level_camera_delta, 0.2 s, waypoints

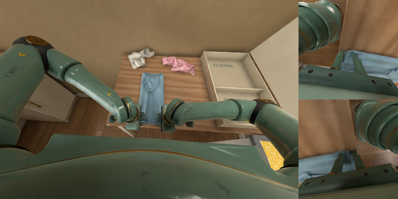R 63 516 128, -17 98 9, -7 8 -99, 30. L -48 516 135, 18 98 8, 5 -9 99, 30. Base. Head 3 64. Camera 532, 0 90 45, 100 0 0

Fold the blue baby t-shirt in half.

R500502501500500500496 L500502501500500500494 B500500500
